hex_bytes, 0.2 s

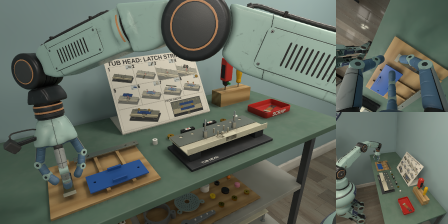R -254 343 439, 9 98 -17, -47 20 86, 40, tips 0 -28 147, 24 14 146, -25 14 147. Base. Camera 422, -2 39 92, 100 4 0

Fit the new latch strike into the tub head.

802804821800800800B79800800800800800800800800800800800800
